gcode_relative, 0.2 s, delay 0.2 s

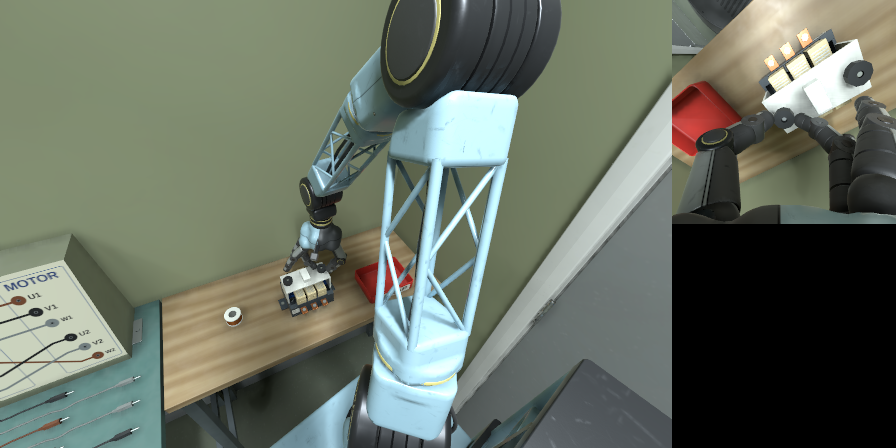R 499 -152 973, 2 2 -100, 74 67 3, 26, tips 0 -25 175, 30 100 175, 0 24 178, -30 98 176. Camera 8 153 1648, 61 -44 -66, -59 -81 0

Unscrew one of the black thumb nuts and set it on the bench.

G91 G1 X0.2 Y-0.2 Z0.4 A0.1 B0.2 C-19.0 S39.1
M100 (thumb) 0.0 -2.7 0.0
M100 (index) 0.0 11.1 -7.6
M100 (middle) 0.0 2.7 -0.5
M100 (ring) 0.0 13.0 -8.2
